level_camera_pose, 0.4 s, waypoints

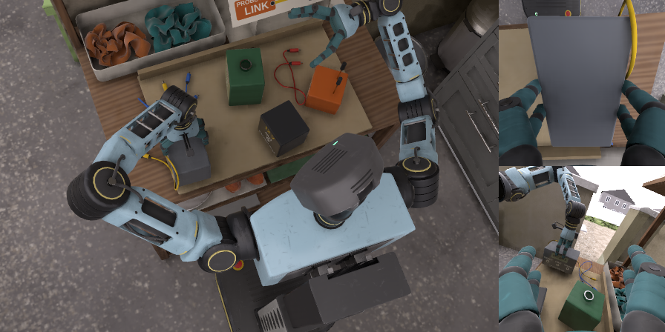R 210 1056 701, -90 11 -43, -44 -34 83, 112, tips 19 -66 131, 19 66 131, -19 66 131, -19 -66 131. L -91 1266 506, 0 100 0, -95 0 -30, 93, tips 19 54 131, 19 -55 132, -19 -55 132, -19 54 132. Base. Camera 2285, 6 94 33, 100 -7 0
R553764425410511457456466583112t500500500i500500500m500500500r500500500 L477817377500600500405500470093t500500500i500500500m500500500r500500500 B500500500

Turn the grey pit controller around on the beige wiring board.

L469811371500600500405500469078t500460496i500560488m500559488r500441488
